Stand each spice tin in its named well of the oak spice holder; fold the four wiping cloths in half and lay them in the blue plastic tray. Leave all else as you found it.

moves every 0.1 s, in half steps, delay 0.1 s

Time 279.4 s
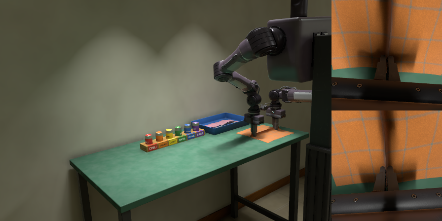C513 R662646701500600500447500585002e702581622 L622646675500600500553500415002e571543634

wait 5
Re499498494
R499504497
R499498497502498501500 L499498497
R501488498 L499488497502500501500
R500470500503500502500 L498470499503498502500
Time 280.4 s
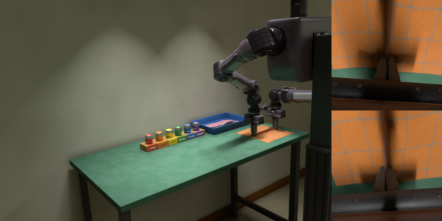C513 R662646701500600500446500584002e702581620 L621646675500600500553500415002e570542634

R498454499505500503500 L498454499503498502500
R498448499505498503500 L498446496505498503500
R497446501503498502500 L498446496505498503500
R497446501503498502500e493498496 L497446501505498503500
R496446502505498503500e496498495 L497446501505500503500e491460513
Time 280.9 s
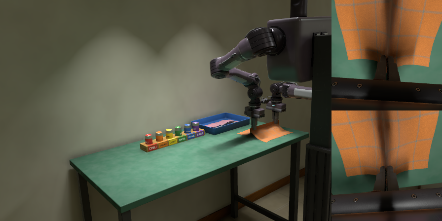C513 R661631702497600504445495584002e700580617 L621631675497600505555505417002e566537634

R495446504507498504500 L493446503507500504500e491446518
R491444506508498506500 L491446503508498506500e493442517
R482442509512500508500 L483444508512498508500e494434516
R474442514515500510500 L474442514513500509500e496426514
R472442517515500510500 L470442516514500512500e493440507
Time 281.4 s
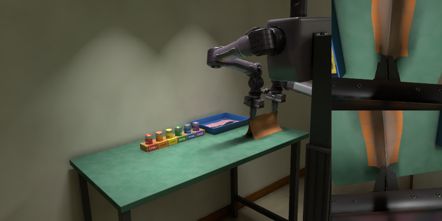C513 R658617704491599512445485582002e698580615 L618617678492599513555515418002e563519638

R471444519515500510500e501504513 L472444517514500512500e495442504
R476452515513500509500e504502512 L476452515513500509500e498442503
R481462511512500508500e501502510 L481462511512500508500e497456501
R488474507508500506500e497504508 L487474506508500506500e497478498
R492484502505500503500e498502506 L492484502e497490498
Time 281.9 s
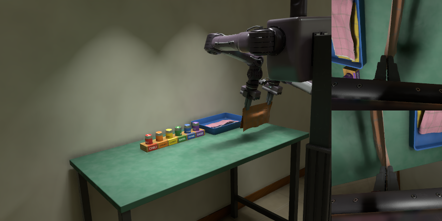C513 R651605708483596524447471580002e697581617 L612605682484596524553529420002e562507639

R496492499e499500504 L496492499502500501500
Re499500504
hold
hold
hold
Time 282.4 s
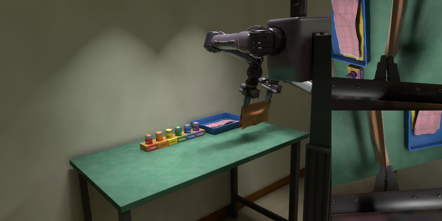C513 R651604709482595525447469579002e697580617 L611603683483595525553531421002e562506638

hold
hold
L501500496
hold
hold
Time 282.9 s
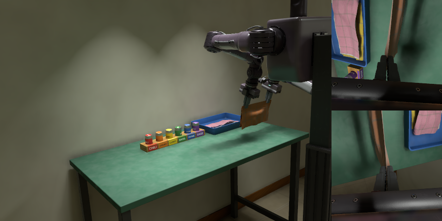C513 R651604709482595525447469579002e697580617 L611604682483595525553530421002e562506638

hold
hold
hold
hold
hold
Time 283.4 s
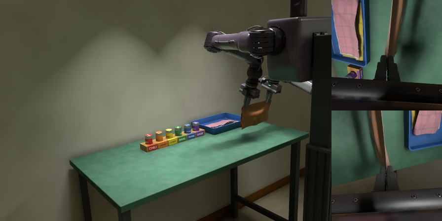C513 R651604709482595525447469579002e697580617 L611604682483595525553530421002e562506638

hold
hold
R494496501503500499500 L493498500
R487496506 L485496504502500501500
R473494511502500501500 L472492513503500502500
R461490519503500502500 L461490519503500502500
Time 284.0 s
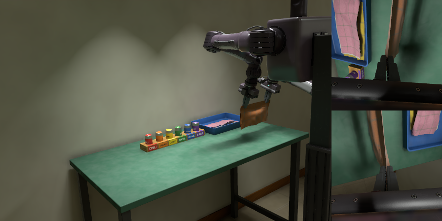C513 R648603710482595526447468579002e698581621 L608603684482595526553532421002e560505637

R446488527504500501500 L446488527503500502500
R436484532505500503500 L436486532505500503500
R432484534505500503500 L432486534505500503500
R430484533505500503500 L430484533505500503500e474484478
R429482534507500504500 L431484535507500504500e479484481
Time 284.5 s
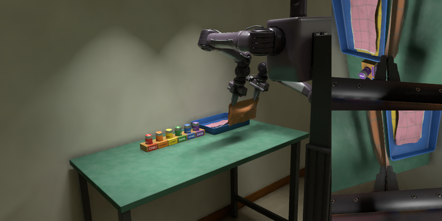C513 R630600720480593530448464578002e694583638 L591600693480593530552536422002e553502632

R431482535507500504500 L432484537507500504500e481490482
R434486538508500503500 L434486538505500503500e484492484
R437490540507500504500 L437488540505500503500
R448494542507500504500 L448494542507500504500
R457500543507500504500 L457502543507500504500
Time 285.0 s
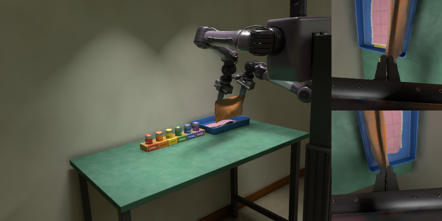C513 R613597731478591535449458576002e686580654 L573597705477591534550541424002e549500628

R463504548507500504500 L463506548508500506500
R467508550508500506500 L467508550508500506500
R470510552508500506500 L471510550508500506500
R470510552508500506500 L471510550508500503500e522516522
R469508549508500506500 L470510552507500504500e528516523
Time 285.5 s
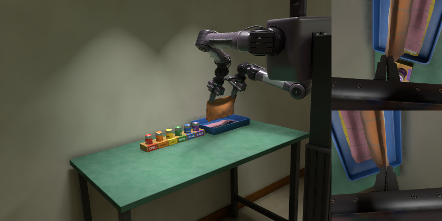C513 R603600746474588541451452573002e680577663 L563600719473588540549548427002e553504632

R471510550507500504500 L468508551508500506500e526520522
R471510550507500504500 L471510548508500506500
R471510548508500506500 L472510546508500506500
R474506543507500504500 L474508543507500504500
R480506537505500503500 L478506536506500502500
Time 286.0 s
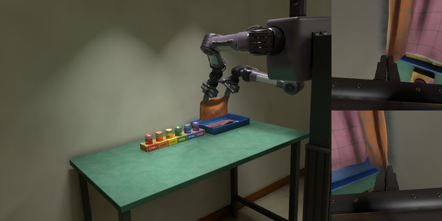C513 R594603761470584546454445570002e675571671 L554603735469584546546555430002e559510637

R484504528505500503500 L484504528506500502500
R487502520505500503500 L487502520505500503500
R491500513 L489502512
R496500507 L496500507
hold
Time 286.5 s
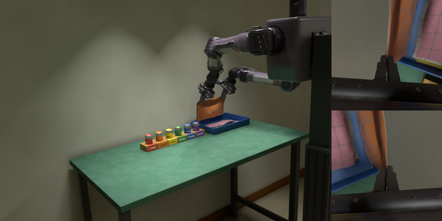C513 R591604766469582548455443568002e672568675 L552604740468582548545557432002e564514639

hold
hold
hold
hold
R502498497 L501496496
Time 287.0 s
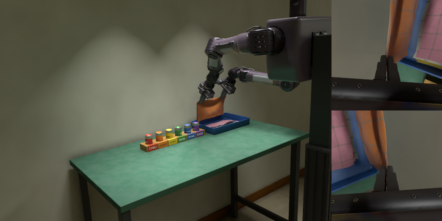C513 R591604766469582548455443568002e672568675 L552604740468582548545557432002e564514639

hold
hold
hold
hold
R502502497 L499502494
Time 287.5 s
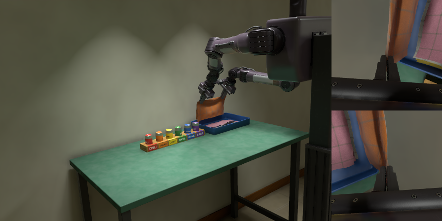C513 R591604766469582548455443568002e672568675 L552604740468582548546557432002e564513639

R502508497 L502508494
R502518494 L502518494
R503524492502498501500 L503526492
R504528491 L504528491
R506530492499500502500 L505528489
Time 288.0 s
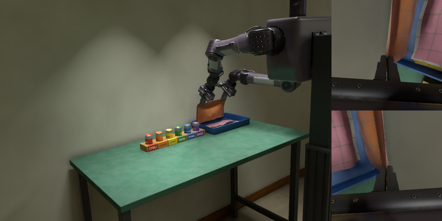C513 R592611765468582548454442568002e673570673 L552611739468582548546557432002e564517639

R508530488 L507528486
R508526484 L508526484
R509524482 L511526481
R511524481500500500500 L512526479498500499500e509514504
R512524482498500499500 L512524479
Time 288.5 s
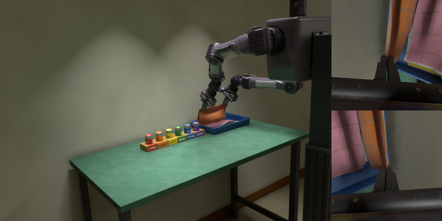C513 R594619761468582547455443568002e676572671 L555619735469583547546556431002e564521639

R513526480 L513522480
R513524480 L513524477
R514522478498500499500 L513524477498500499500
R516520477e503508485 L514522476
R516520477498500499500 L515518474498500499500
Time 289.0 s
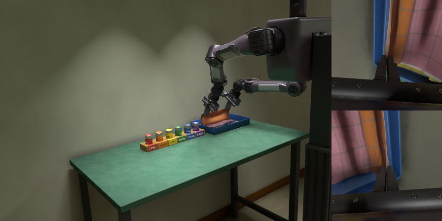C513 R598626756469583546454445569002e679575666 L559626729469583546546555431002e563523638

R515518474 L513518473498500499500
R515516474499500497500 L515518474
R517518475 L517518475498500499500
R517518475498500499500 L515518474497500498500
R515518474 L516518472
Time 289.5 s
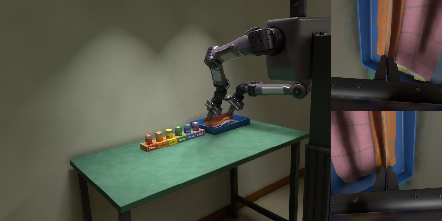C513 R602631750470584545453446570002e684578662 L562631724470585544547553430002e562525636

R515516474497500498500 L516516472498500499500
R518514473 L516514472498500499500
R518514473498500499500 L516512472497500498500e502502501
R515512474498500499500 L515512474
R514508478497500498500 L514508478498500499500
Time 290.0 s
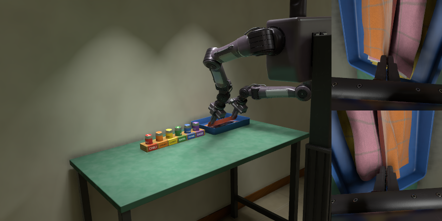C513 R606635743471586543452448571002e688580657 L567635717472586543548551428002e560526635

R510506485 L509506482498500499500
R507504490 L505504489
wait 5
L501498498
hold
L501498498
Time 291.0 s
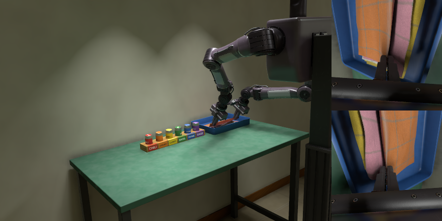C513 R608636741472586542452450572002e690580656 L568636715472586542548550428002e560526635

hold
hold
hold
R499498497500500500522 L499498497500500500522
hold
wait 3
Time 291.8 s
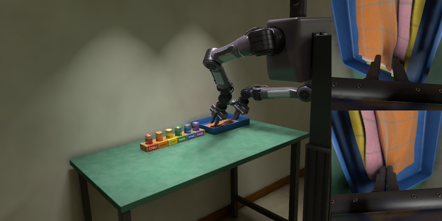C513 R608636741472586542452450572023e689580656 L568636715472586542548550428024e560526635

hold
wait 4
R504494493 L504494493
R507490490 L508488488
R509486487 L510482485
R511480483500502500503 L512476482498500499504
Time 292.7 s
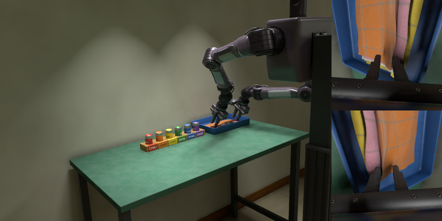C513 R609635740472586542452450572024e691581655 L570634713472586542548550428024e558525634

R513472480497502498500 L513464477495500497500
R513466477495500497507 L515456474493500496510
R513458477493500496500 L515450474492500494500e484468494
R513456477492500494510 L514450471490500493524e484462494
R517452475492500494500 L513446463492500494500
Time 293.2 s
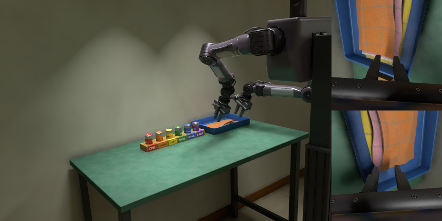C513 R612626735475589538451454574038e693581651 L573624707476590537549544425038e553516632

R522452471493500496512 L511444452493500496517
R526450469494500494500 L503448442495500497500
R531450465496500495515 L494458433497500498513
R542456466497500498500 L483468424497500498500
R555466465497500498516 L478474418497500498513e457474449
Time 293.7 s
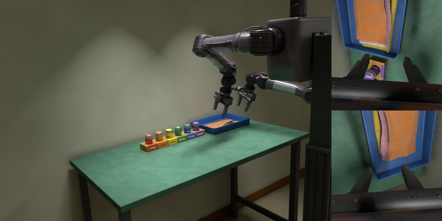C513 R619613727478592533449460577069e695582645 L574611693479592533551539423075e543508622

R560470463497500498500 L475476416497500498500e458474441
R565472464497500498515 L476476417497500498512e461478440
R564472466497500498500 L476476417
R561474466497500498510 L478478421497500498507
R553478471497500498500 L481482432
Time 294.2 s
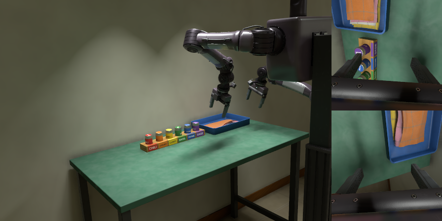C513 R636605717480593530449464578104e697582629 L567604670481593530552536422107e532501603

R542482477497500498503 L485486447497500501500
R529488486 L490490464
R519494493e505502496 L496494481498500499500
R509498497e508502503 L498496492
Re502502504
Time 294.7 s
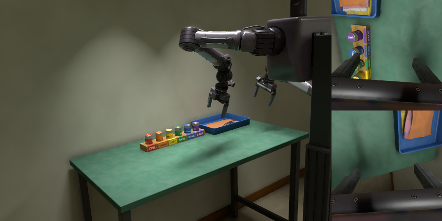C513 R645601713481594529448466578110e697582624 L563601659482594529552534422107e528500594

hold
hold
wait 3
R502500501 L503500499
hold
R503498499 L503498499
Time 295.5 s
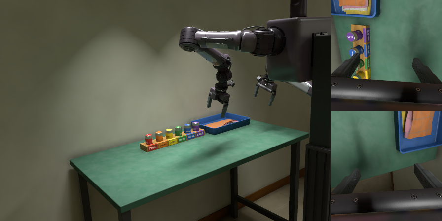C513 R645602713481594529448466578110e697582624 L563601659482594529552534422107e529500594

hold
hold
hold
hold
hold
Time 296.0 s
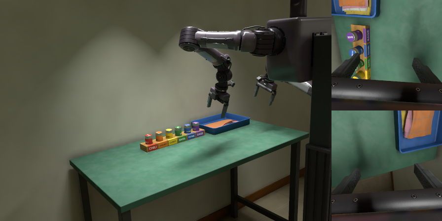C513 R645601713481594529448466578110e697582624 L563601659482594529552534422107e529500594

hold
hold
hold
hold
hold
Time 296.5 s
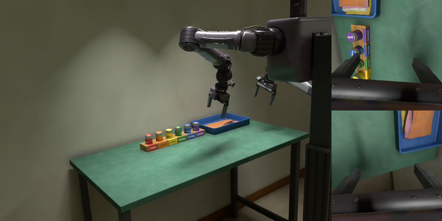C513 R645601713481594529448466578110e697582624 L563601659482594529552534422107e529500594

done
